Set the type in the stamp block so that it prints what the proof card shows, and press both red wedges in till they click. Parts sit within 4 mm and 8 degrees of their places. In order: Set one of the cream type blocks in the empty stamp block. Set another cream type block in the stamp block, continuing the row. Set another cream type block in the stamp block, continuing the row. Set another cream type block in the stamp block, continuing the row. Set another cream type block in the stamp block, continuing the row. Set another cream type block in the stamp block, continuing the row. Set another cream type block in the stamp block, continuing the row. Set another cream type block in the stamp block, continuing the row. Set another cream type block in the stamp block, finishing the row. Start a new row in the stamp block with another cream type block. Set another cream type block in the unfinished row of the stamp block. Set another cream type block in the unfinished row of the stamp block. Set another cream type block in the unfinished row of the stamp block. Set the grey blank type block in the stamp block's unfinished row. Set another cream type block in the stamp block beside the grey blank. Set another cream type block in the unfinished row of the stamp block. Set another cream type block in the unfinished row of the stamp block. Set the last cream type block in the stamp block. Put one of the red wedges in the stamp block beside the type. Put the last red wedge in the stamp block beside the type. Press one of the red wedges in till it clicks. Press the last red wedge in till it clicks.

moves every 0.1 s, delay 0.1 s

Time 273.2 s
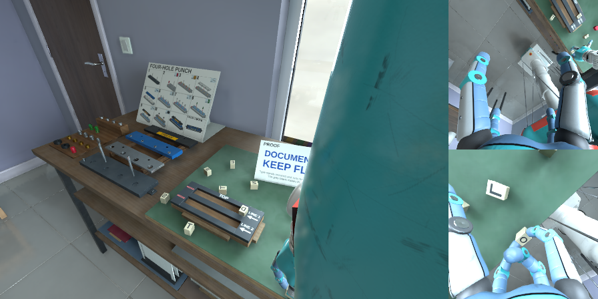C532 R530605296499600500439500421073t500396601i516500625m500483579r484500624e585520332 L450498274501600499550500587126t500573623i573500623m500427623r427500623e415452211 E440532

R479484538500535500500
R475485546500543500500
R473486549500546500500
R473488550501546500500
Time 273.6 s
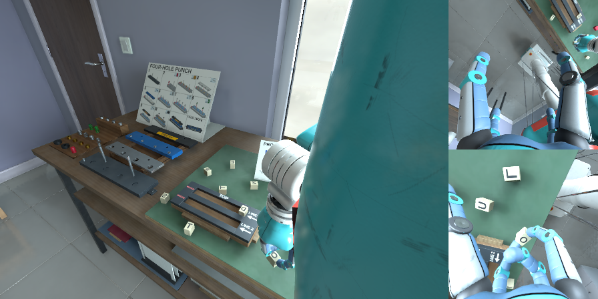C532 R522599311499600500409499458073t500396601i516500625m500483579r484500625e584516335 L450498274501600499550500587126t500573623i573500623m500427623r427500623e415452211 E440532

R473490549501546501500
R474493547501544501500
R476496543500541500500
R483499531500530500500
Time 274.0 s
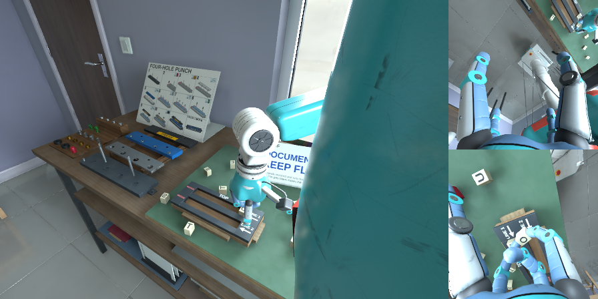C532 R511595332499600501403499524073t500396601i516500625m500483579r484500625e580518337 L450498274501600499550500587126t500573623i573500623m500427623r427500623e415452211 E440532

R490501518501517500500
R496501508501507500500
hold
hold
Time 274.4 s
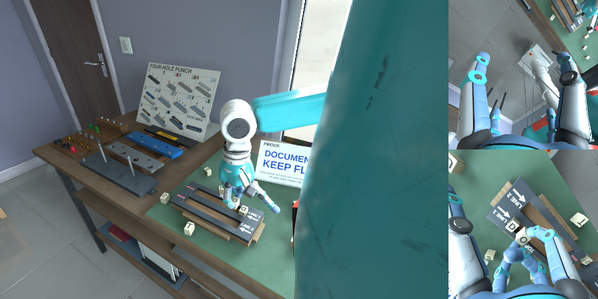C532 R505595342499600500415499553073t500396601i516500625m500483579r484500625e575521336 L450498274501600499550500587126t500573623i573500623m500427623r427500623e415452211 E440532

hold
R502503499
R504506500500499500500
R504507501
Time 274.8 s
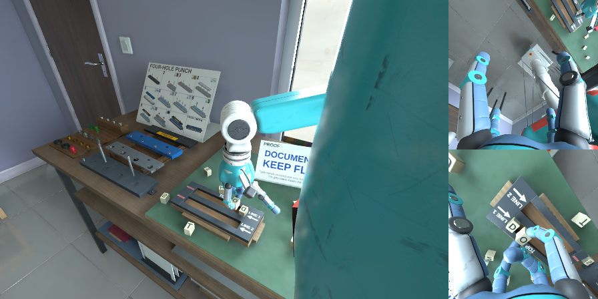C532 R506596342499600501415499552073t500396600i516500625m500483579r484500625e575522336 L450498274501600499550500587126t500573623i573500623m500427623r427500623e415452211 E440532

R503506502
R503506502
R503506501
R503506500
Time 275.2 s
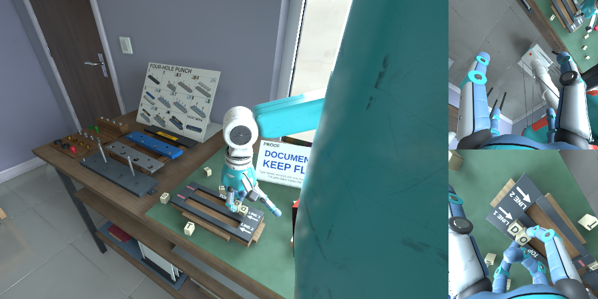C532 R507600343499600500414499552073t500396600i516500625m500483579r484500625e576522336 L450498274501600499550500587126t500573623i573500623m500427623r427500623e415452211 E440532

R502505499
R501503499
R501500499
hold
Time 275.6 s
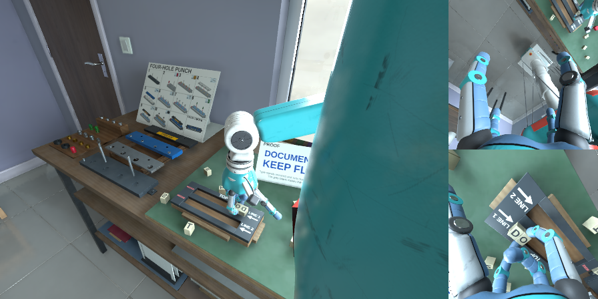C532 R508602343499600501414499552073t500396600i516500624m500483579r484500625e576523335 L450498274501600499550500587126t500573623i573500623m500427623r427500623e415452211 E440532

hold
hold
Ri504500500r496500500
hold
hold
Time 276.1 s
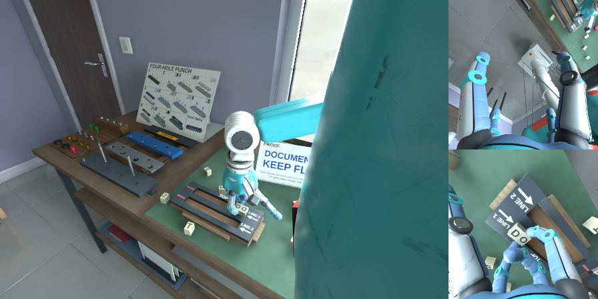C532 R508602342499600501414499552073t500396600i517500625m500483579r484500625e576523335 L450498274501600499550500587126t500573623i573500623m500427623r427500623e415452211 E440532

Ri503500500r496500500
Ri502500499r498500499
hold
hold
